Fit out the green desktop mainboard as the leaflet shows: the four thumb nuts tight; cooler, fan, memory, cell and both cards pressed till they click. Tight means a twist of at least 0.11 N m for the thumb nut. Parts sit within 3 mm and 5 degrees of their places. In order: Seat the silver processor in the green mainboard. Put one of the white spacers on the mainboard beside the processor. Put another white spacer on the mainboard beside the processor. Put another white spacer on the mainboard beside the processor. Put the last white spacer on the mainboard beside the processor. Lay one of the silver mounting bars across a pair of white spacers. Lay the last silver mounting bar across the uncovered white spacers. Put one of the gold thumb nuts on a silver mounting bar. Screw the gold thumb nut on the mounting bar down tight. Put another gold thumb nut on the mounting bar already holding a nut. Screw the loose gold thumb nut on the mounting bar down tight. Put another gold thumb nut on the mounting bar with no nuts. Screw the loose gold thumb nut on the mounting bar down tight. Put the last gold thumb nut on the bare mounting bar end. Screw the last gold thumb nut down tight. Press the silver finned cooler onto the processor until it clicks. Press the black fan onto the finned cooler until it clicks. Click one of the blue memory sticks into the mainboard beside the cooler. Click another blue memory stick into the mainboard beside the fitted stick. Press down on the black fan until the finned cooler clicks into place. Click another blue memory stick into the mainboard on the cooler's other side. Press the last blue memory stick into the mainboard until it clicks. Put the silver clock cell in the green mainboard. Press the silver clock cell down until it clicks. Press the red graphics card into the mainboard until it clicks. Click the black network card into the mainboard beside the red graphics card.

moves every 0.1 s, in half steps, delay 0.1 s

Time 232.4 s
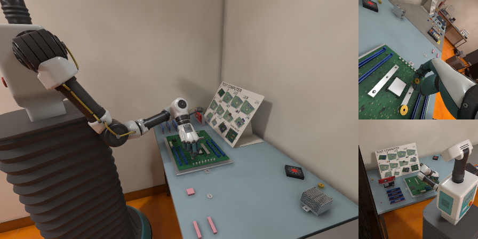C524 R510614403502600497540496408013t514532625i524560625m506560625r490542556l478542551e430575390

R496498497500386500500m500505500r500499504l500499503
R495498498500384500500m500502500r500497505l501498506
R497496499500384500500r500499506l500500504
R498498501502386499500l500500502
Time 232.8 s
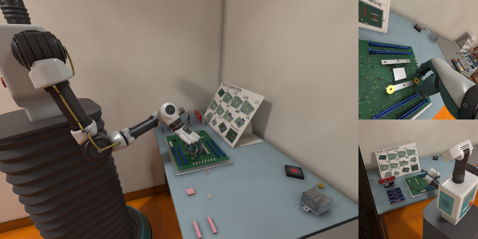C524 R510613403503600498592497460021t515529625i524564625m506565626r490540561l479540555e418580375

R500498500502386499500r500501503l500500502
R498498501502388499500r500500502
R498496501502392499500r500500502
R498498501501394502500l500500501
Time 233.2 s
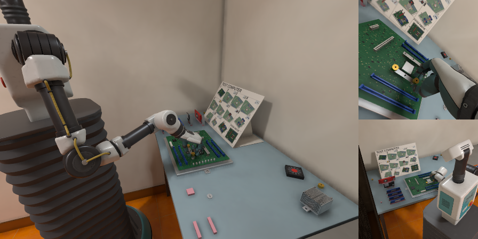C524 R510614403504600501594496534021t515529625i524565625m506565625r490540565l478540558e419577351

R498498501501398502500
R500496500503400501500l501500501
R500496500503402501500
R502496499501404502500
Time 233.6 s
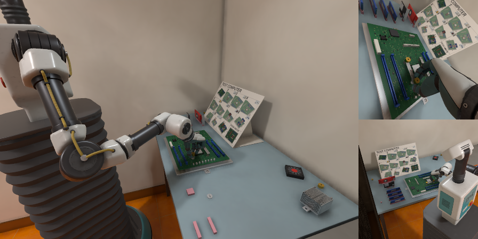C524 R510614402502600502551497586021t515529625i524565625m506565625r490540566l479540559e432565333

R501496502501402502500l500499501
R501496502501398502500
R501494502501394502500
R499494503501388502500
